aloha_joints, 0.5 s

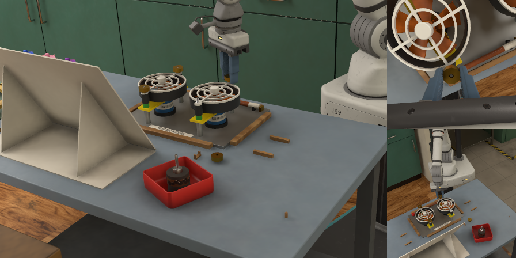R joints 24 11 119 0 50 167, 448 -170 109, 0 0 -100, -19 -98 0, 25. Torso joints 433. Base. Camera 1481 894 699, -58 -68 -44, -74 67 -7
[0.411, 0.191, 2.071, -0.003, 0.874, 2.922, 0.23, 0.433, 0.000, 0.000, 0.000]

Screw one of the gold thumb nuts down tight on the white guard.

[0.410, 0.192, 2.071, -0.004, 0.874, 2.876, 0.33, 0.433, 0.000, 0.000, 0.000]
